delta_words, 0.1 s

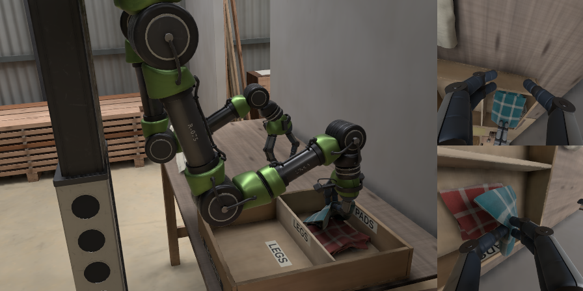R 296 553 995, -6 81 59, -27 -58 77, 2, tips 0 -11 145, 12 7 148, -12 7 148. L 194 525 1247, 10 97 -22, 92 0 39, 44, tips 0 31 145, 12 -30 147, -12 -30 147. Base. Camera 685, -2 35 94, 100 4 0

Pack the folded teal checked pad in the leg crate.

R right 4 down 9 near 12 tipaway 1 tipleft 1 close 2t500517493i500484492m500485493 L right 0 open 1t500500500i500500500m500500500 B500500500
